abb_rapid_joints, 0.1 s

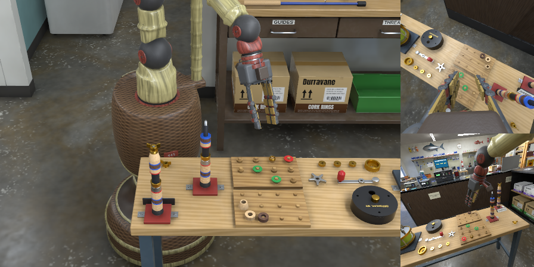R joints -18 -5 28 91 -5 40 10, 630 175 245, 43 8 -90, 19 -98 1, 43. Torso joints 52. Base. Camera 1798 -462 1153, -76 28 -59, 34 94 0
MoveAbsJ [-17.7,-5.2,28.1,91.0,-5.1,40.1,9.7], vmax, fine, tool0;
g_MoveTo 43.3;
Set_torso [52.3];
Set_base [0.0,0.0,0.0];

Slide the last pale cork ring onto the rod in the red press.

MoveAbsJ [-15.8,0.2,28.7,87.3,-0.7,37.1,1.1], vmax, fine, tool0;
Set_base [-0.1,0.1,0.0];
